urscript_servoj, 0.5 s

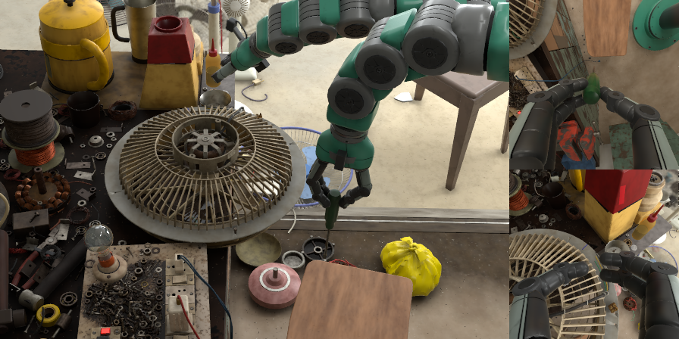R joints 0 22 -10 7 -20 17 131, 966 -87 192, 66 -18 -73, -22 -97 4, 12, tips 0 -15 130, 12 14 131, -12 14 131. L joints -7 7 12 19 -23 26 3, 599 290 272, 3 1 -100, -100 -3 -3, 11, tips 0 14 145, 12 -16 146, -12 -13 146. Camera 435 1195 1163, 24 -70 -67, -94 -35 3
servoj([0.0041, 0.3796, -0.1800, 0.1242, -0.3537, 0.2942, 2.2921]) # right
rq_move(230) # right
set_thumb([0.000, -0.015, 0.130]) # right
set_index([0.012, 0.014, 0.131]) # right
set_middle([-0.012, 0.014, 0.131]) # right
servoj([-0.1270, 0.1244, 0.2133, 0.3329, -0.4069, 0.4606, 0.0545]) # left
rq_move(232) # left
set_thumb([0.000, 0.014, 0.145]) # left
set_index([0.012, -0.016, 0.146]) # left
set_middle([-0.012, -0.013, 0.146]) # left

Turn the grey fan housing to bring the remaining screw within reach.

servoj([-0.0896, 0.4411, -0.2426, 0.0152, -0.5108, 0.4277, 2.5619]) # right
set_thumb([0.000, -0.016, 0.129]) # right
servoj([-0.1277, 0.1247, 0.2122, 0.3326, -0.4061, 0.4609, 0.0560]) # left
rq_move(255) # left
set_thumb([0.000, -0.004, 0.136]) # left
set_index([0.012, 0.001, 0.139]) # left
set_middle([-0.012, 0.000, 0.141]) # left
